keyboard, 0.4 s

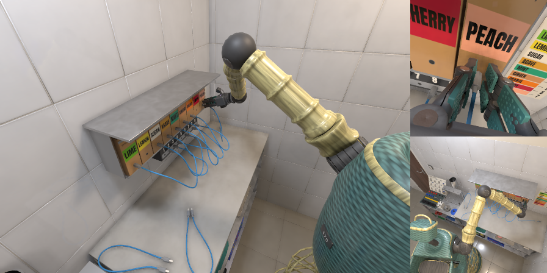R -3 538 1153, -83 37 42, 45 0 89, 16. Base. Camera 919, -1 57 82, 100 2 0

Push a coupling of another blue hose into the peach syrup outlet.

> x16
